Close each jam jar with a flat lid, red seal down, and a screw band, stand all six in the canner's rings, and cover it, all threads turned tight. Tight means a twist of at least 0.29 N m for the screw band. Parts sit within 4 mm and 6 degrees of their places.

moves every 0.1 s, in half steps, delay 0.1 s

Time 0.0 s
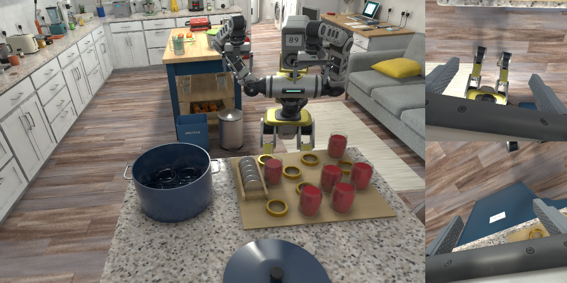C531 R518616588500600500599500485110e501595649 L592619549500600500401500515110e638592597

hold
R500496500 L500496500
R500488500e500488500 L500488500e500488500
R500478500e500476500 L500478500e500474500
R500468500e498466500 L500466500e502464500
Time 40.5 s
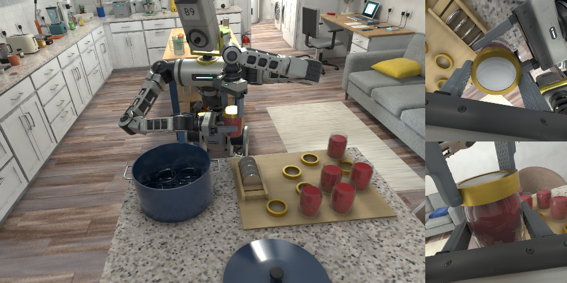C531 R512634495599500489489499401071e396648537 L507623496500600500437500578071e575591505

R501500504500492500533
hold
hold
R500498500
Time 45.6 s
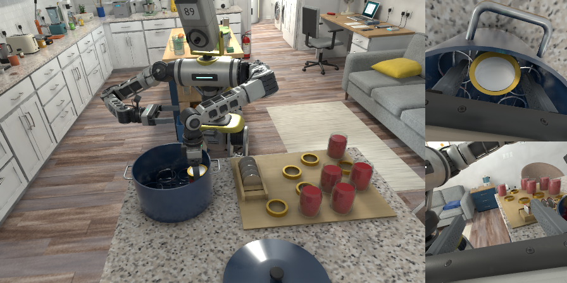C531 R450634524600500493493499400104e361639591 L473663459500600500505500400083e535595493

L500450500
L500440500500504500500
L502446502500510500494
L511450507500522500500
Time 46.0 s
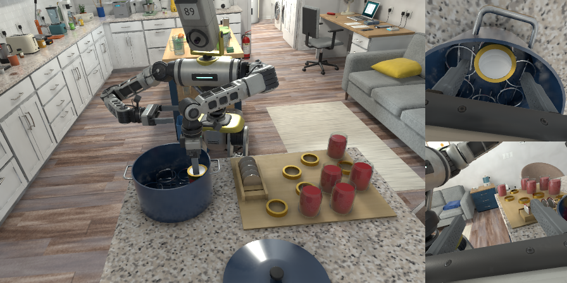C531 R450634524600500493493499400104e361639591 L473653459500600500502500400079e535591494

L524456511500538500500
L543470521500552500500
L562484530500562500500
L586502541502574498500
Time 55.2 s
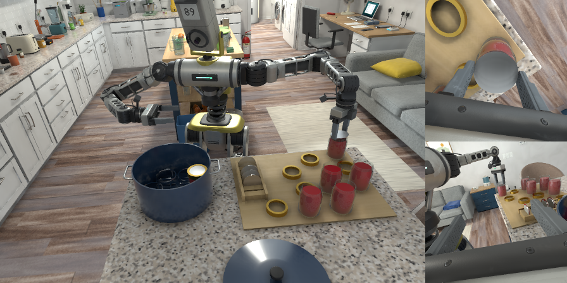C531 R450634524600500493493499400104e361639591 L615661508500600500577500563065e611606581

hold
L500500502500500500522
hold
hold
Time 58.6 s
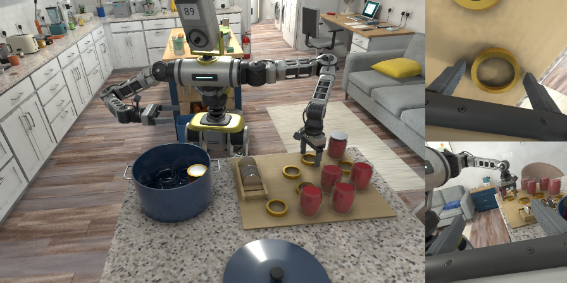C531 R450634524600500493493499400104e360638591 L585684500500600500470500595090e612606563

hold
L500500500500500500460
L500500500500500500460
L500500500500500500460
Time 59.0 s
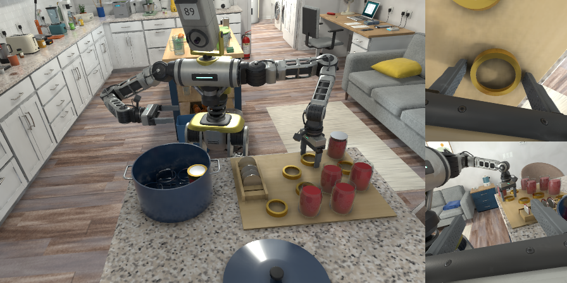C531 R450634524600500493493499400104e360638591 L585685500500600500470500595088e612606563

L500500500500500500490
L500500500500500500490
L500500500500500500490
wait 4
L500474500e502508512
L500446500e500506518
L500430500
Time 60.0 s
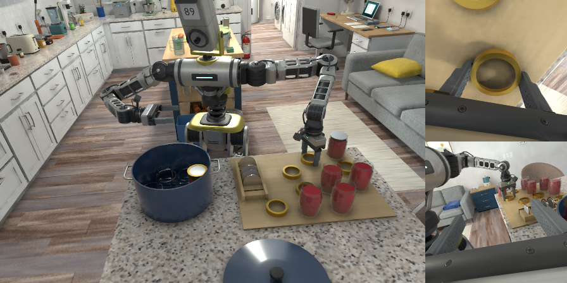C531 R450634524600500493493499400104e360638591 L585683500500600500470500595072e612607564

L502424502502498500500
L508426501500484500500
L519432506500466500500
L544440512500448500500
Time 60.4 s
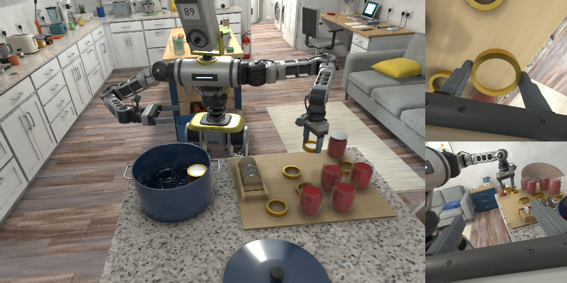C531 R450634524600500493493499400104e360638591 L586667500500600499465501594072e612607568

L567446519500436502500e497498537
L576456522500432502500e497504535
L571468521502438500500
L563478518502454498500
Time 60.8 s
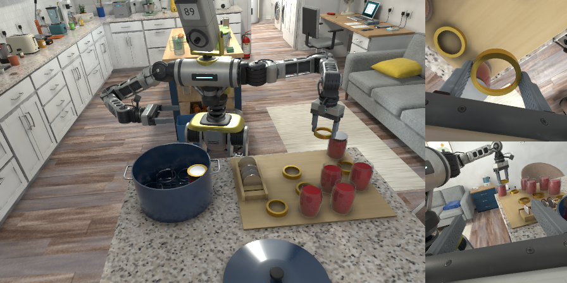C531 R450634524600500493493499400104e360638591 L599654504499600499427500569072e612607575

L554484515500470498500
L550488514500478500500
L544492512500482500500
L527496508500490498500
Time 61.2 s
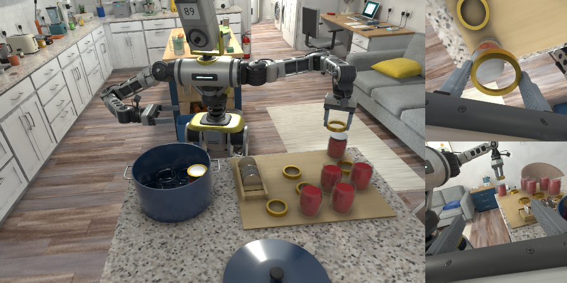C531 R450634524600500493493499400104e360638591 L611650508499600500411500546072e611606579

L508498503500496498500
hold
hold
hold
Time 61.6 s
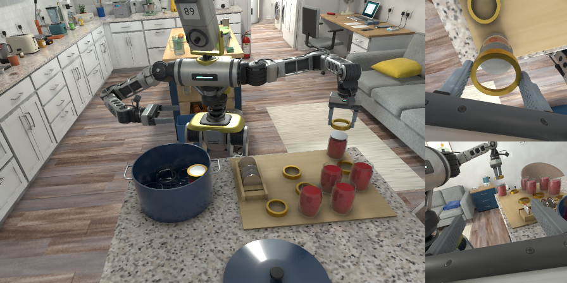C531 R450634524600500493493499400104e360638591 L615650509500600500409500542072e611605580

hold
L499522496
L499544494
L499546494
L500538498e500508502
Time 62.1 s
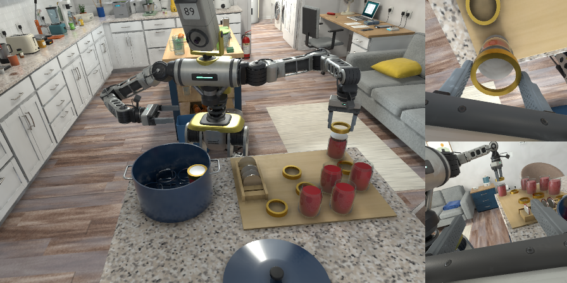C531 R450634524600500493493499400104e360638591 L615655508500600500409500542072e611605580

L500530500
L500522500
L500512500
hold
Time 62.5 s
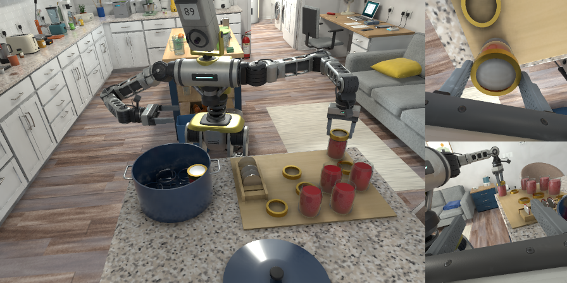C531 R450634524600500493493499400104e360638591 L615662508500600500409500542072e611606580

hold
L500506500500546500500
L500506500500594500500
L500508500502610500500e501506496
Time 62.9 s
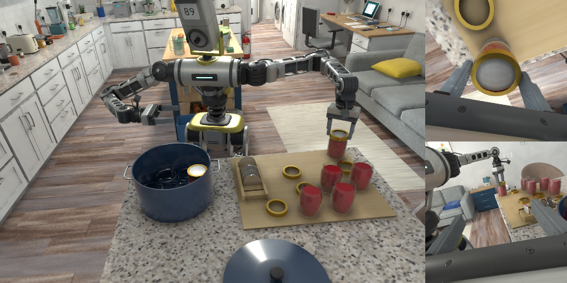C531 R450634524600500493493499400104e360638591 L614662508500600499421500562072e611606580

L502508500502610500500e501512496
L502508500500610500500
L500508500500612500500
L500508498502612500500e500500500
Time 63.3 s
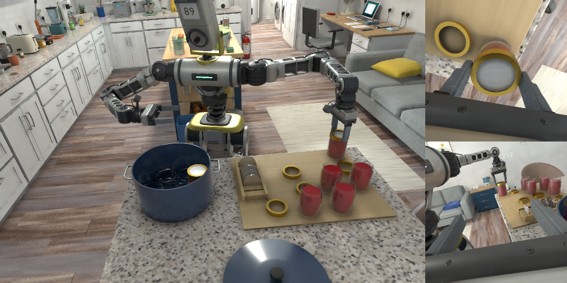C531 R450634524600500493493499400104e360638591 L615662508500600500492500600072e611607580

L500508498500612500500e500506500
L500508498500612500500e500504500
L500508498500612500500e501504496
L500508498500612500500e500502500
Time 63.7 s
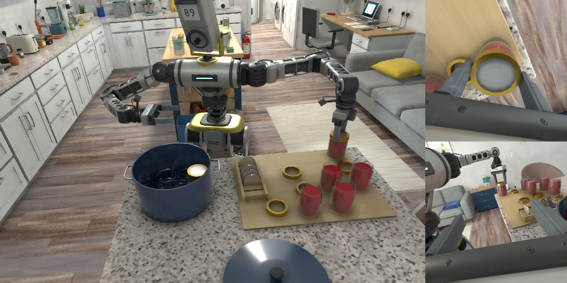C531 R450634524600500493493499400104e360639591 L615662508500600500569500572072e611607580

L500508498500612500500e500498500
L500508500502610500500e500502500
L500508500502610500500e501502496
L498508500502612498500e500504502
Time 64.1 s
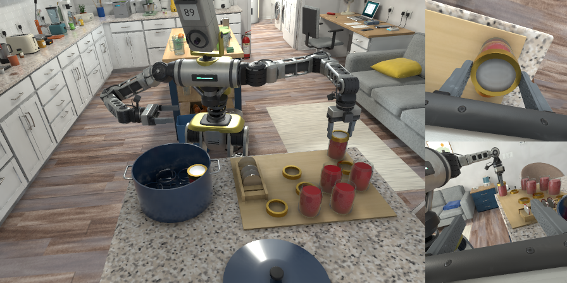C531 R450634524600500493493499400104e360639591 L615662508500600500600500498072e611607580

L498508500500612498500
L498508502502612500500
L498510502502612500500e500506502
L498510502502612500500
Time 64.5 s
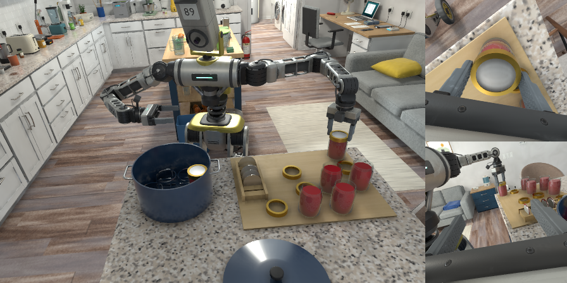C531 R450634524600500493493499400104e360638591 L615662507501600499573499431072e611607580

L498510502502610500500
L499510504502610500500e500502500
L501510504502612502500e500504500
L501510504502612502500e500502500
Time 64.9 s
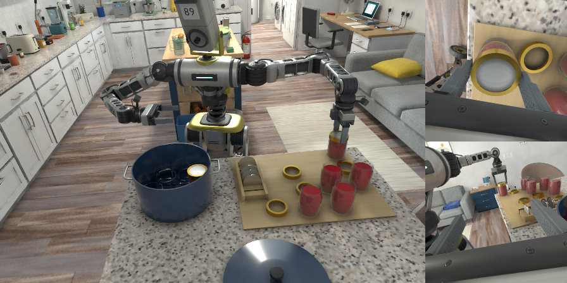C531 R450634524600500493493499400104e360638591 L615663507501600499488499401072e611608580

L501510504502604500500e500502500
L501508506502564500500
L501508506502524500500
hold
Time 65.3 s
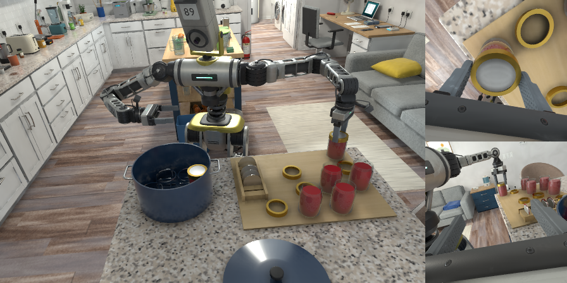C531 R450634524600500493493499400104e360638591 L614663507500600499434499425072e611608580

hold
L501492506502498500500
L495474505502496500500
L476458501500492500500
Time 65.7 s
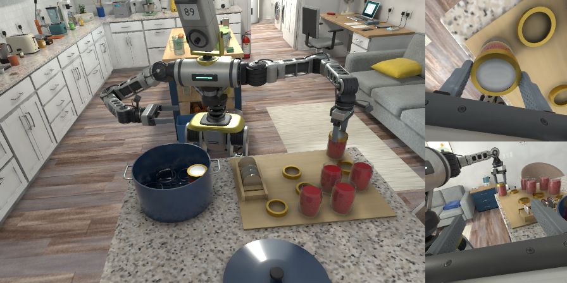C531 R450634524600500493493499400104e360638591 L614662508500600500434500425072e611608580

L452456502500484500500
L430456503500472500500
R504500497 L414456503500460500500e503502490
R523500489 L396454504500454500500e505508473
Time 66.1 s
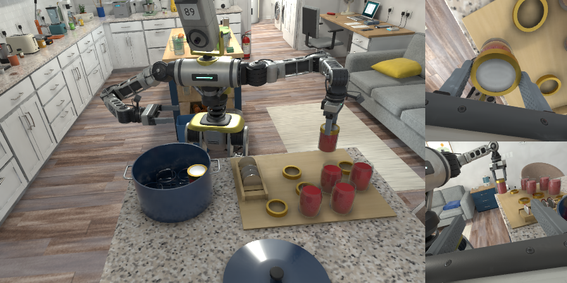C531 R450634524600500493493499400104e360638591 L602653508500600500448500415072e611607580

R547500478 L381450500500452500500
R576500464 L378450494500450500500
R599500453 L378450490500448502500
R612500447 L377450484498448502500
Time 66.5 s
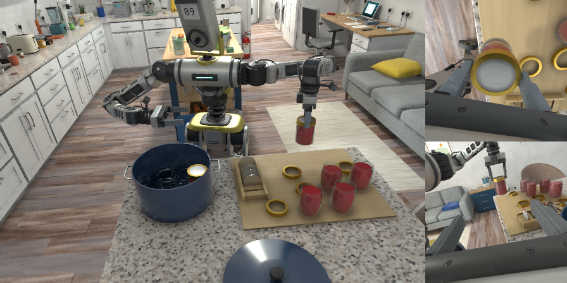C531 R463634518600500493493499400104e364645581 L577642508501600500482500402072e612608569

R616500446 L376450478498448502500
R616500446 L378450474500448502500
R614500447 L379450470500448502500
R612500447e576490403 L380452465500448502500e428468368
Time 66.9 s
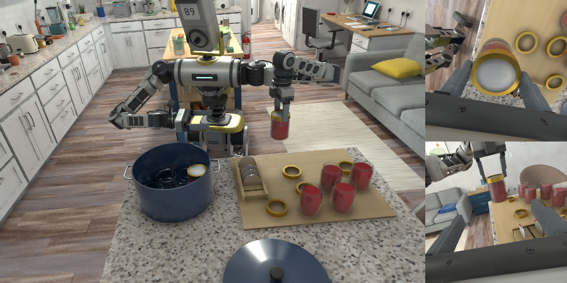C531 R486634507600500493493499400104e378651557 L554633504501600500517500401072e608608540

R607498452e576486415 L387454467500448500500e426440399
R584498463 L400462475498456500500e437432432
R555500475 L411474483498464502500e441436453
R528500486 L412482491498468502500e443436465
